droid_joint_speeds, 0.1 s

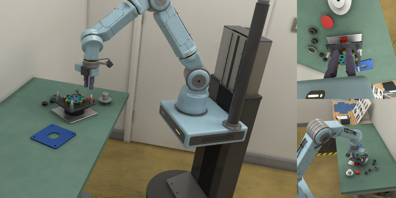R joints 19 31 26 100 -33 62 -36, 565 2 110, 0 0 -100, -55 83 0, 19. Torso joints 474. Base. Camera 825 1254 692, -35 -83 -44, -93 34 11

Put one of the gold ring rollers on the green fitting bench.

[-0.16, 0.19, -0.07, -0.33, -0.06, 0.19, 0.10, 0.74, 0.000, 0.000, 0.000, 0.00]
